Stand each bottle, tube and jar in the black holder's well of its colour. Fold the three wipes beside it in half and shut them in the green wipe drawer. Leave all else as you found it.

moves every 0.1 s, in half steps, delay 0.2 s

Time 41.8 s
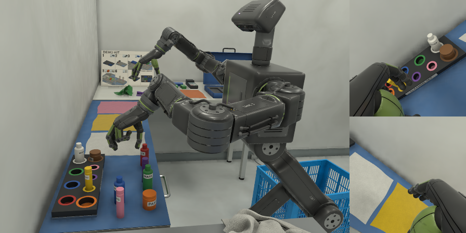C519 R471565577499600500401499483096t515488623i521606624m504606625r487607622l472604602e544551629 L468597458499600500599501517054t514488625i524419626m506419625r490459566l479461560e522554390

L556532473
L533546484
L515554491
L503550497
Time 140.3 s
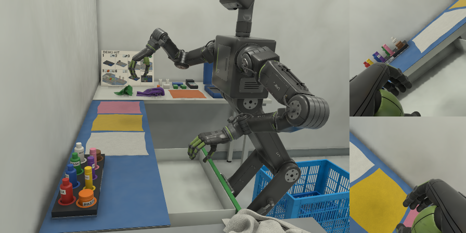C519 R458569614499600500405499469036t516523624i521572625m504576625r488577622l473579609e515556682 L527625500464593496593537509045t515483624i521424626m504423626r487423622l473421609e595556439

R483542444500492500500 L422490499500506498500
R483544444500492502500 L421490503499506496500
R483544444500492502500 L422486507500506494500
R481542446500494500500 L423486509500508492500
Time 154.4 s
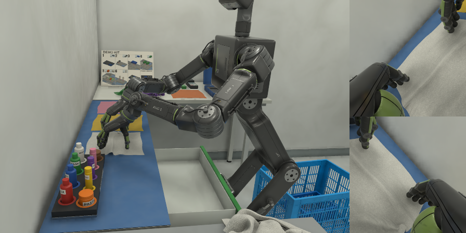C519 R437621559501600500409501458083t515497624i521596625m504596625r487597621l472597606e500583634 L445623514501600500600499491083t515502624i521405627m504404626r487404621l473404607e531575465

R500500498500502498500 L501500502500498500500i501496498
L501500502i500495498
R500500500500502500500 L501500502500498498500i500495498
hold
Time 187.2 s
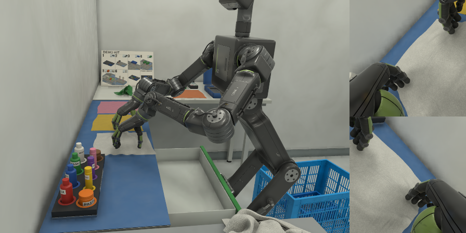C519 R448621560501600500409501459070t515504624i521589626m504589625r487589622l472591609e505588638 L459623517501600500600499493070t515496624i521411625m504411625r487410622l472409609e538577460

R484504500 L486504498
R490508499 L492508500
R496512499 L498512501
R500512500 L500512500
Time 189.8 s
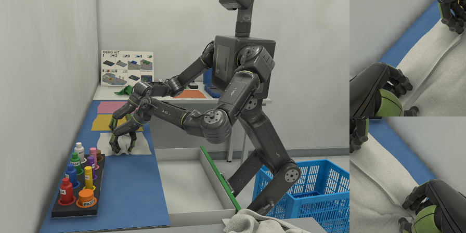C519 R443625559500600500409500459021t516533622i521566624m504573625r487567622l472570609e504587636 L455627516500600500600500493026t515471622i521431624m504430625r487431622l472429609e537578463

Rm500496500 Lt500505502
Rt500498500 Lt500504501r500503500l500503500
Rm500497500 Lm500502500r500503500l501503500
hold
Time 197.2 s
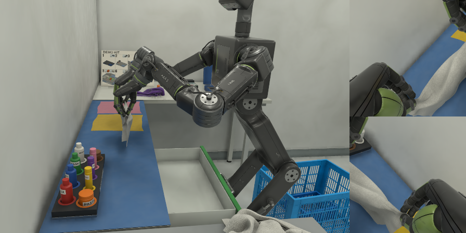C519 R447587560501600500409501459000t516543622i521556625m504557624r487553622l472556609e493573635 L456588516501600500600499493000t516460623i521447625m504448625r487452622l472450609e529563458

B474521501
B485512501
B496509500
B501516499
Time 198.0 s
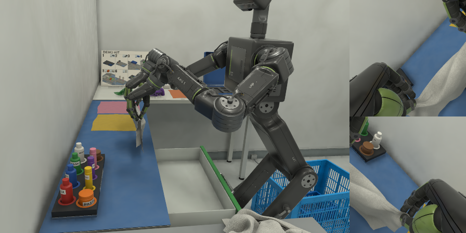C519 R460587549501600499409501460000t516543622i521556625m504557624r487553622l473556609e508573621 L470588504501600499600499492000t516460623i521447625m504448625r487452622l472450609e543563445

B499548500
B500539499
B500526499
B500511500
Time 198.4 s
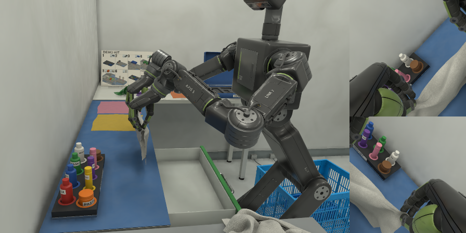C519 R467586523500600501409500459000t516543622i521556625m504557624r487553622l473556609e511573599 L476588478500600501600500493000t516460623i521447625m504448625r487452622l472450609e548563423

hold
hold
hold
hold
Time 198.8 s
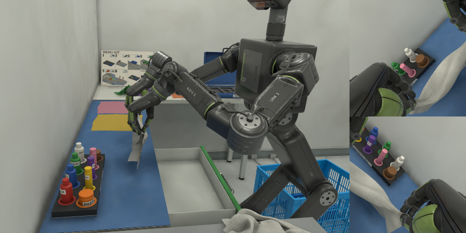C519 R467586518500600501409501459000t516543622i521556625m504557624r487553622l473556609e513574593 L476588473501600500600500493000t516460623i521447625m504448625r487452622l472450609e548563417

hold
hold
hold
hold
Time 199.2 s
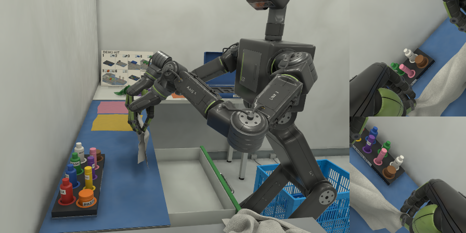C519 R467586518500600500409501459000t516543622i521556625m504557624r487553622l473556609e513573593 L476588473500600500600500493000t516460623i521447625m504448625r487452622l472450609e549563416

hold
hold
hold
hold
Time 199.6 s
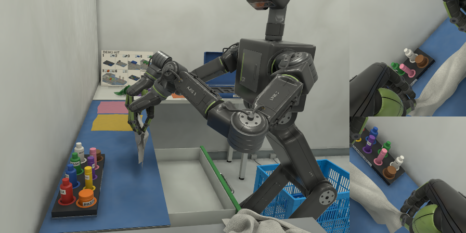C519 R467586518500600500409500459000t516543622i521556625m504557624r487553622l473556609e513573593 L476588473501600500600499493000t516460623i521447625m504448625r487452622l472450609e549563416

hold
hold
hold
hold
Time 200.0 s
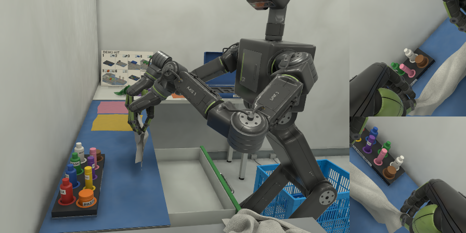C519 R467586518500600500409500459000t516543622i521556625m504557624r487553622l473556609e513573593 L476588473501600500600499493000t516460623i521447625m504448625r487452622l472450609e549563416

R502498500 L502498500
hold
hold
hold
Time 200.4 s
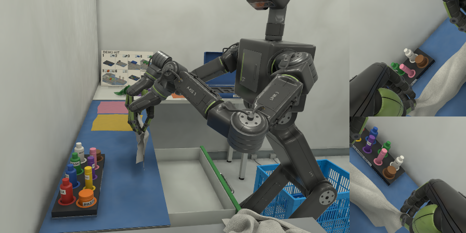C519 R467586518500600500409500459000t516543622i521556625m504557624r487553622l473556609e513573593 L476588473500600500600500493000t516460623i521447625m504448625r487452622l472450609e549563416

hold
hold
hold
hold
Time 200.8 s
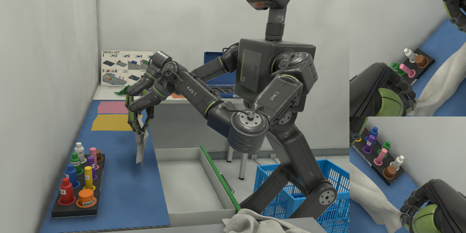C519 R467586518500600500409501459000t516543622i521556625m504557624r487553622l473556609e513573592 L476588473500600500600500493000t516460623i521447625m504448625r487452622l472450609e549563416

R512500503 L512500503
R521500505 L521500505
R530502505 L528502505
R533504506 L531502506
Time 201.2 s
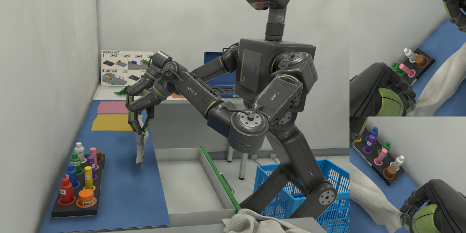C519 R468586518500600500409500459000t516543622i521556625m504557624r487553622l473556609e513574593 L477588474501600500600499493000t516460623i521447625m504448625r487452622l472450609e549563416

R535504507 L536506505
R539506508 L539508508
R542510507 L541512508
R542514507 L539516508
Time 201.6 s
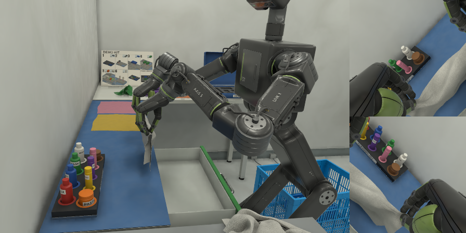C519 R474587519500600500409500459000t516543622i521556625m504557624r487553622l473556609e515576595 L483589475500600500600500493000t516460623i521447625m504448625r487452622l472450609e552565414

R539522508 L535524507
R533530506 L531530506
R526536505 L524536504
R517540504 L517540504
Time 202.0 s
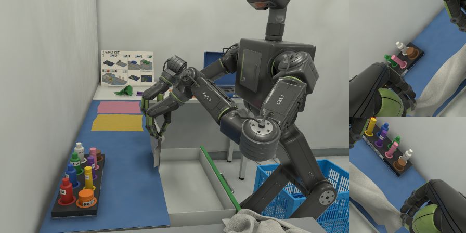C519 R483591521500600500409500459000t516543622i521556625m504557624r487553622l473556609e518580597 L491593476500600500600500493000t516460623i521447625m504448625r487452622l472450609e556567412

R512540503 L512540503
R508540502 L506540501
R506538501 L504536501
R505536503 L506534501
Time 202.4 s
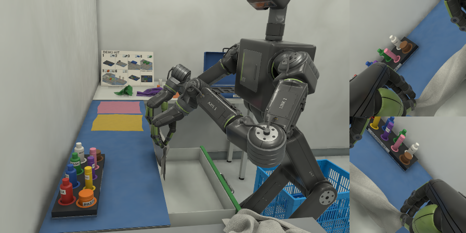C519 R487600521500600500409500459000t516543622i521556625m504557624r487553622l473556609e523584600 L495602477500600500600500493000t516460623i521447625m504448625r487452622l472450609e561571412

R505532503 L506530501
R506528501 L506530501
R506526501 L504526501
R504522501 L504522501e504502499
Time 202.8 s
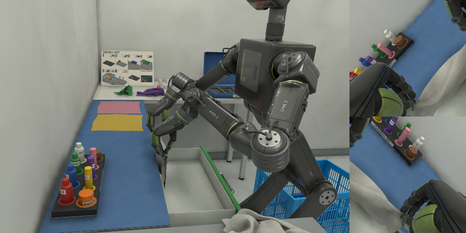C519 R487608522500600500409500459000t516543622i521556625m504557624r487553622l473556609e526587602 L496610477501600500600499493000t516460623i521447625m504448625r487452622l472450609e564574412

R504514501 L503512503
hold
hold
hold
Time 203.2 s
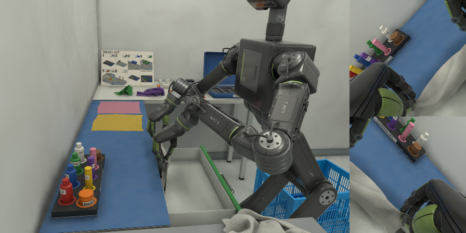C519 R488613522500600500409501459000t516543622i521556625m504557624r487553622l473556609e529589603 L496615477501600500600499493000t516460623i521447625m504448625r487452622l472450609e565575412

R508504502 L508504502
R516512504 L516512502
R522518504 L522518504
R524518504e512504511 L521520505
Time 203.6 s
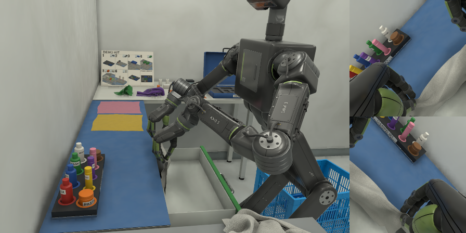C519 R488614522500600500409500459000t516543622i521556625m504557624r487553622l473556609e529589603 L497615477501600500600500493000t516460623i521447625m504448625r487452622l472450609e565575412

R521518505 L521520505
R519520505 L522518504
R520520503 L520518503
R522518504 L519518505
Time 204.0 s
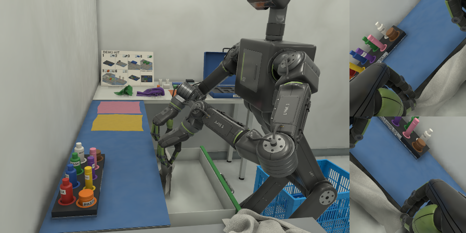C519 R493618523500600500409500459000t516543622i521556625m504557624r487553622l473556609e532590605 L501620478500600500600500493000t516460623i521447625m504448625r487452622l472450609e569577412

R522518504 L521518505
R521518505 L522518504
R521518505 L522520504
R521518505 L520520503
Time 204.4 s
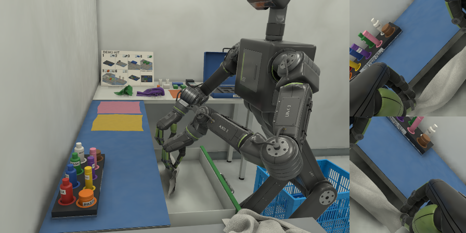C519 R497622523500600500409500459000t516543622i521556625m504557624r487553622l473556609e535592607 L505624479500600500600500493000t516460623i521447625m504448625r487452622l472450609e572579412

R520518503 L519518505
R520520503 L519518505
R522520504 L522518504
R521518505 L522518504
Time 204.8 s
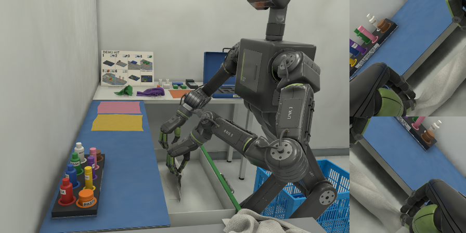C519 R501627524500600500409500459000t516543622i521556625m504557624r487553622l473556609e539594608 L509629479500600500600500493000t516460623i521447625m504448625r487452622l472450609e575580412

R521518505 L521518505
R522518504 L519518505
R522518504 L519518505
R519518505 L520518503
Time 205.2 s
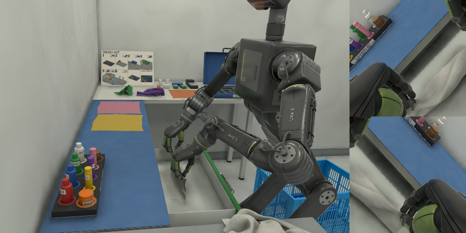C519 R505631525500600500409500459000t516543622i521556625m504557624r487553622l473556609e542596610 L514633480500600500600500493000t516460623i521447625m504448625r487452622l472450609e578582412

R519518505 L522520504
R520518503 L522520504
R522520504 L521520505
R521520505e511502507 L519518505
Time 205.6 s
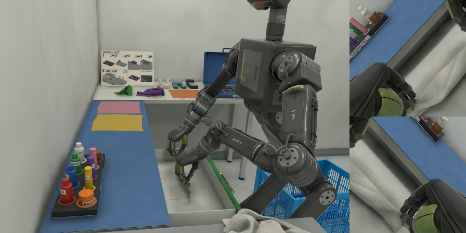C519 R509636525500600500409500459000t516543622i521556625m504557624r487553622l473556609e546597611 L518638481500600500600500493000t516460623i521447625m504448625r487452622l472450609e581584412

R519518505 L520516503
R520516503 L520516503e507500498
R518514503 L518516503
R516514504 L514514502
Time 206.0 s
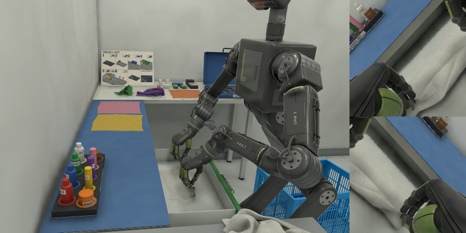C519 R513640526500600500409500459000t516543622i521556625m504557624r487553622l473556609e549598613 L522642481500600500600500493000t516460623i521447625m504448625r487452622l472450609e585585413

R514512503 L514512503
R512510503 L512510503
hold
hold
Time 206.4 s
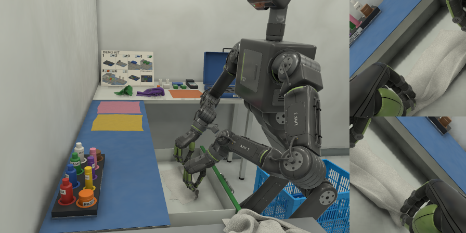C519 R517643527500600500409500459000t516543622i521556625m504557624r487553622l473556609e551598613 L525645482500600500600500493000t516460623i521447625m504448625r487452622l472450609e586585413

hold
hold
R508502502 L508502502
R516504502 L514504503
R518504503 L517504504
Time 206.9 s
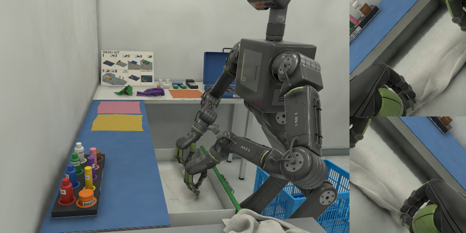C519 R518644527500600500409500460000t516543622i521556625m504557624r487553622l473556609e552599614 L526646482500600500600500493000t516460623i521447625m504448625r487452622l472450609e587586413

R516502504 L516502502
R510502502 L510502501
L504500501
hold
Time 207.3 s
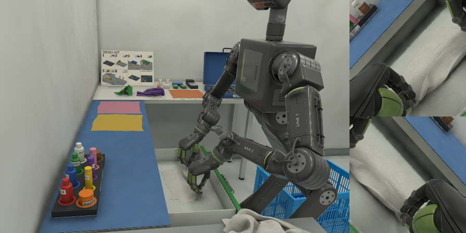C519 R521645527500600500409500460000t516543622i521556625m504557624r487553622l473556609e554599614 L529647483500600500600500493000t516460623i521447625m504448625r487452622l472450609e589586413

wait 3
Rt500498501i500500499m500502501r500503500l500503500 Lt500499499i500500499m500498500r500496500l499496500
Rt499491501i500505500m500506501r500508500l500507500 Lt500507500i500493500m500491500r499486501l499490501
Rt499486502i500509501m500508501r500509500l500509500 Lt499512501i500488500m500488500r500484500l500483501
Rr500508499l500508500 Li500489501m500489501r501490500l501488500
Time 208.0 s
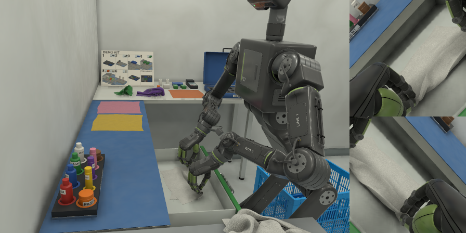C519 R521646527500600500409500460000t516542622i521556625m504558624r487554622l473556609e554599614 L530647483500600500600500493000t516460623i521447625m504448625r487452622l472450609e589586413

Rt500493501r500507500l500506500 Lr501493499l501494499
Ri500502500l500504500 Ll501496499
hold
hold
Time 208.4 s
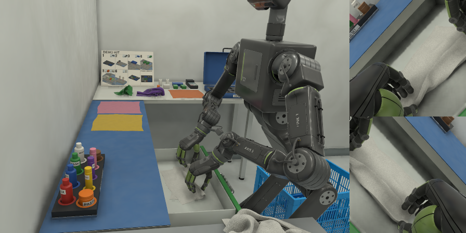C519 R521646527500600500409500460021t515529624i521565626m504565625r487564621l472566609e554599614 L530647483500600500600500493021t515471624i521435626m504435625r488437622l472435610e589586413

hold
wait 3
R501494502 L502494500
R501488502 L502488500
R501484502 L502484499
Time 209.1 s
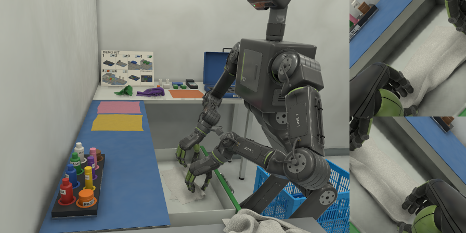C519 R521646527500600500409500460023t515528624i521566625m504566625r487566622l472568609e554599614 L530647483500600500600500493022t515472624i521435626m504434626r488434621l473432609e589586413

R499480504 L500480498
R498478508 L500478494
R498476510 L500476492
R495472511 L501472490
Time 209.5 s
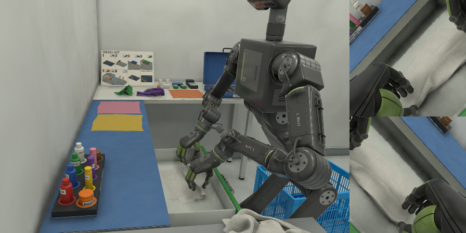C519 R521643528500600500409500460023t515528624i521566625m504566625r487566622l472568609e554599615 L530644482500600500600500493022t515472624i521435626m504434626r488434621l473432609e589585412

R493470513 L499470487
R492468515e484486513 L498468485
R492468515 L496468484
R493470513 L497470487
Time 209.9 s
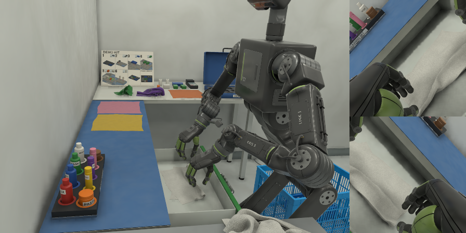C519 R520637530500600500409500460023t515528624i521566625m504566625r487566622l472568609e552597617 L530639480500600500600500493022t515472624i521435626m504434626r488434621l473432609e589582409

R493472513 L499472487
R495472513 L499472487
R495476511 L499476489
R499486506 L500486494
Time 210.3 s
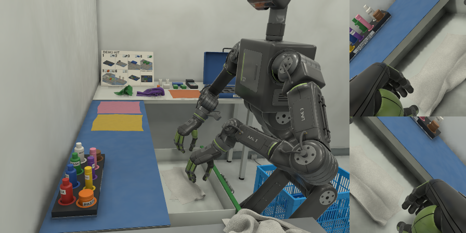C519 R518631533500600500409500459023t515528624i521566625m504566625r487566622l472568609e550594619 L529633477500600500600500493022t515472624i521435626m504434626r488434621l473432609e589578406

R499494504 L500494498
hold
hold
hold
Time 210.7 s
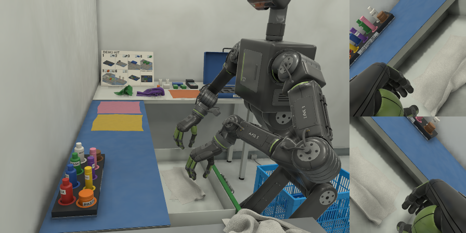C519 R518628534500600500409500459023t515528624i521566625m504566625r487567622l472568609e549593620 L529630475500600500600500493022t515472624i521435626m504434626r488434621l473432609e589576405

hold
hold
L500500500
hold
L500498500
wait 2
R496504493500500498500t500505500i500495500m500495500r500495500l500495500 L494504500500500502500t500497499i500502499m500502499r500505500l500505500
R491510485501500496500 L487512501500500506500t501487497i500507498m500504498
R487514480501500494500t500504499i500498499m500499499 L485518502500500508500t501496499i500503499m500502499
R485516478504500493500t501511497i500495498m500498499 L483520502500500508500t501488496i500506498m500503499
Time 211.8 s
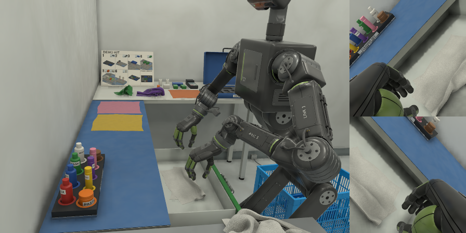C519 R517628534501600500409501459021t515529625i521565625m504565625r487566622l472567609e549594620 L528630475500600500600500493021t515471624i521435625m504435625r488435621l473433609e589576405

R486518476504500493500t500503499i500498500m500499500r500499500 L481520501502500509500t502481493i500510497m500506499
R484520473502500492500t500506499i500496500m500497500 L479522501501500511500t503478491i500512496m500506498e499504504
R485522471502500492500t501509497i499494499m500496499 L479522501499500510500t499511505i500496503m500500502e499508504
R484520473504500493500t500495502i500502501m500500501 L481524501499500510500t499513505i500495502m500497502
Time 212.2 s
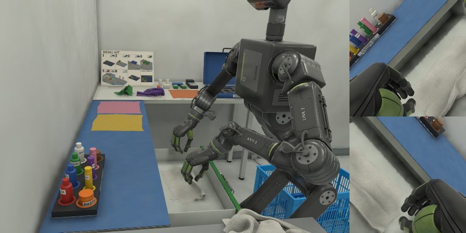C519 R514632529506600503409507460007t516538623i521559624m504561625r487561622l472563609e546596613 L524634475494600500600506493000t516456620i521444623m504439624r488439621l473436609e590578406

R487522478504500493500t499492502i500504501m500502501 L485524500500500508500t499513505i500496502
R490524483 L489524501
R493526488 L492522500
R496526493500500500500 L496522501t500501500
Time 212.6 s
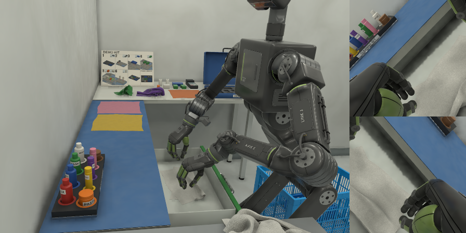C519 R511637523512599505409513460008t515536624i521559625m504560625r487561622l472563609e543598606 L519640475487599500599513493010t515464624i521440625m504439625r488439621l473436609e590581408

R497524495 L497520503
R499522496 L498520501
R500520498e500500500 L498518500
R500518500 L500516502
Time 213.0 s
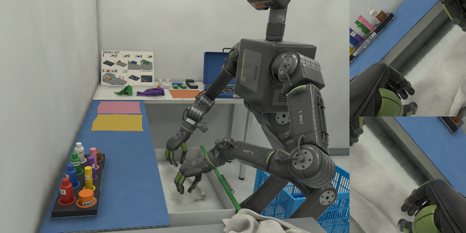C519 R510643521513599506409514460013t515533624i521561625m504561625r487561622l472563609e543599603 L518645475486599500599514493013t515467624i521439626m504439625r488439621l473436609e590583410

R500516500 L500514502
R500514498 L500510502
R500510498 L500508500
R500508500 L500508500
